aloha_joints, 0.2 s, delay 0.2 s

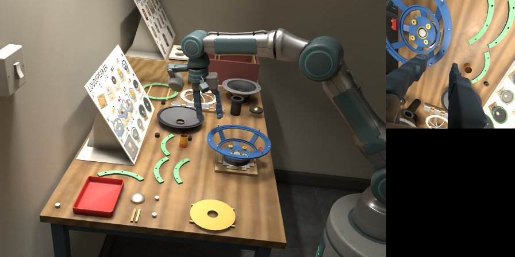R joints -1 37 64 -3 87 71, 647 -1 139, -15 -5 -99, 92 35 -16, 50. Torso joints 15. Base. Camera 185 1121 762, 35 -80 -49, -90 -44 8
[-0.017, 0.647, 1.121, -0.044, 1.526, 1.231, 0.56, 0.015, 0.000, 0.000, 0.000]

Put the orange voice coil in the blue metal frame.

[-0.011, 0.805, 0.965, 0.000, 1.395, 1.228, 0.56, 0.015, 0.000, 0.000, 0.000]
